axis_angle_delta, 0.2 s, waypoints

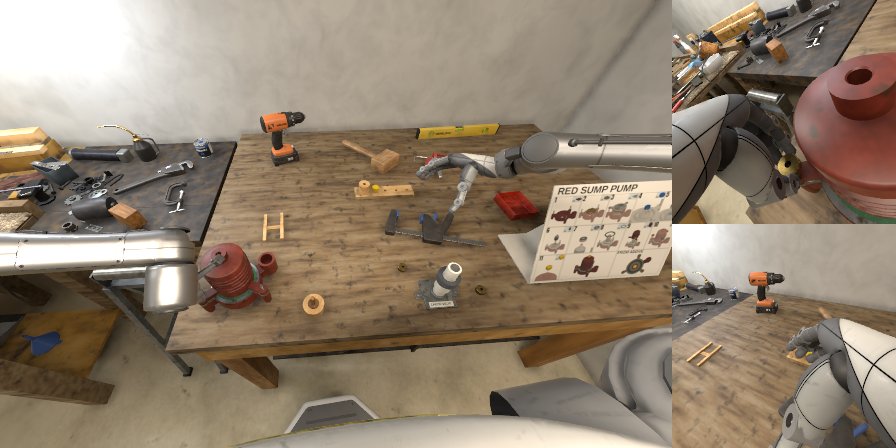R 577 -331 264, -10 61 -79, 98 17 1, 104, tips 8 -18 128, 25 121 130, 6 121 130, -12 122 126. L 452 304 100, 7 -5 -100, -62 -79 0, 20, tips 16 -32 133, 26 -69 135, 7 -67 135, -11 -46 60. Base. Camera 133 -11 689, 65 -9 -76, -14 -99 0

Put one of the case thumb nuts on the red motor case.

right position: 0.0 0.0 0.0; rotation: 0.43 0.87 0.24 0.3; thumb: 0.0 0.0 0.0; index: 0.0 0.0 0.0; middle: 0.0 0.0 0.0
left position: 0.0 -0.1 -0.6; rotation: -0.84 0.45 -0.29 0.2; gripper: 0.5; thumb: -0.4 -1.2 -0.3; index: -0.2 0.9 -0.3; middle: 0.0 0.4 -0.1; ring: 0.0 0.1 0.1
base: 0.0 0.0 0.1
